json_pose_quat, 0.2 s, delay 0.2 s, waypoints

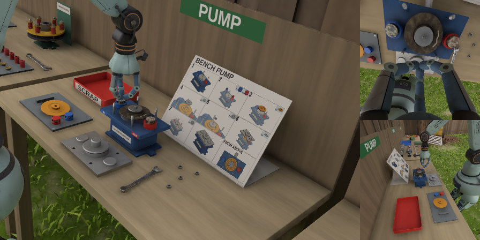R 397 -83 183, 1 0 -100, -34 -94 0, 0, tips 0 -10 142, 7 3 142, -6 3 141. Base. Camera -324 -1022 758, 64 60 -48, 73 -68 12
{"arm": {"position": [0.397, -0.083, 0.183], "rotation": [0.002, 0.985, -0.173, 0.003], "gripper": 0.000, "thumb": [0.000, -0.010, 0.142], "index": [0.007, 0.003, 0.142], "middle": [-0.006, 0.003, 0.141]}, "base": [0.000, 0.000, 0.000]}

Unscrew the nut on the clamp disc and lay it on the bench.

{"arm": {"position": [0.443, -0.083, 0.170], "rotation": [0.000, 0.833, -0.553, 0.002], "gripper": 0.020, "thumb": [0.000, -0.018, 0.146], "index": [0.015, 0.009, 0.146], "middle": [-0.016, 0.009, 0.146]}, "base": [-0.001, 0.000, 0.000]}
